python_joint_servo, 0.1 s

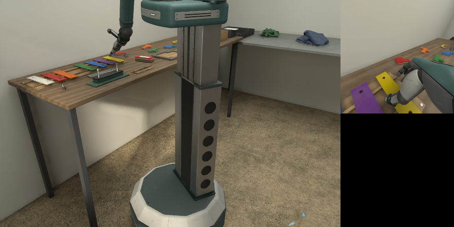R joints 85 79 81 -31 52, 152 -663 911, 50 -34 -80, -56 -83 0, 40, tips 15 8 124, 15 85 125, 6 43 74. Torso joints 881. Base. Camera 521 1060 1325, -37 -81 -45, -91 41 -1
arm.servo_j([1.487, 1.387, 1.416, -0.542, 0.901])
arm.gripper.move(0.040)
arm.move_thumb(0.015, 0.008, 0.124)
arm.move_index(0.015, 0.085, 0.125)
arm.move_middle(0.006, 0.043, 0.074)
torso.move(0.881)
base.move(0.000, 0.000, 0.000)

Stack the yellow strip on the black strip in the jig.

arm.servo_j([1.489, 1.409, 1.394, -0.545, 0.908])
arm.gripper.move(0.041)
base.move(0.000, 0.000, -0.001)
